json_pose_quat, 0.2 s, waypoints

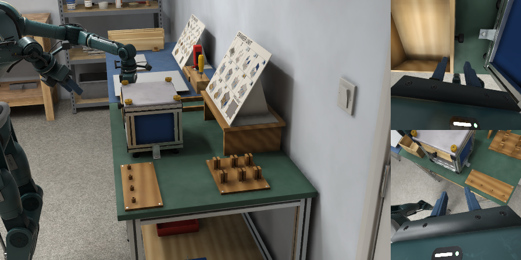R 353 -322 1151, 49 41 -77, 64 -77 0, 41. L 561 154 935, 4 2 -100, -19 -98 -2, 40. Base. Camera 476 -1816 1641, 17 90 -41, 98 -19 -2
{"right": {"position": [0.353, -0.322, 1.151], "rotation": [0.115, -0.884, -0.319, -0.321], "gripper": 0.041}, "left": {"position": [0.561, 0.154, 0.935], "rotation": [0.010, -0.995, 0.096, -0.019], "gripper": 0.040}, "base": [0.000, 0.000, 0.000]}

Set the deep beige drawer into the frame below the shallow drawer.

{"left": {"position": [0.582, 0.166, 0.933], "rotation": [-0.001, -1.000, 0.001, -0.001]}}
